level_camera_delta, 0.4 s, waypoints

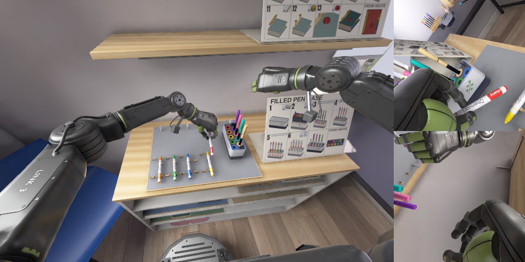R 239 271 483, 10 59 80, -99 -1 12, 8, tips 20 27 125, 21 61 126, 5 39 109, -9 34 64, -20 35 59. L 59 467 422, 21 97 15, -96 17 22, 0, tips 26 -36 124, 21 -58 124, 5 -37 69, -9 -34 64, -20 -36 59. Base. Camera 585, 0 72 70, 100 0 0

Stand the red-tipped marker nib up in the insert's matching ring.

R500500500500500500499t500500500i500499500m500500500r500500500l501499501 L543462540545519487501t499495498i500505498m500500500r500501500l501500501 B500500500
